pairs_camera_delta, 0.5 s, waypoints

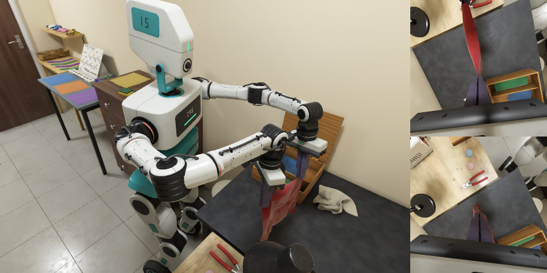R 198 221 774, 4 85 53, -13 -52 84, 2. L 363 146 878, 9 87 48, -60 -34 72, 2. Base. Camera 883, 0 -82 -58

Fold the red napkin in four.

R: position x=+5 y=+12 z=-7 rotation rx=+0.1 ry=+0.4 rz=+0.5 grip=-2 | L: position x=+8 y=+11 z=-5 rotation rx=+0.2 ry=-0.4 rz=+0.5 grip=-2 | base forward=+0 left=+0 turn_left=+0.0
